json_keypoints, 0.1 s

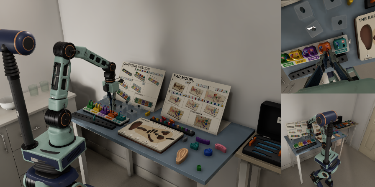R 447 -79 96, -1 0 -100, -27 -96 0, 8. Base. Camera -1003 -1048 935, 81 42 -40, 44 -90 -5
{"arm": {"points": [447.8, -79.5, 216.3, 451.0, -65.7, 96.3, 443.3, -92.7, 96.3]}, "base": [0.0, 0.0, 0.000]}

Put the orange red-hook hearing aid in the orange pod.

{"arm": {"points": [447.6, -78.4, 212.6, 450.9, -69.0, 92.6, 445.4, -88.5, 92.6]}}
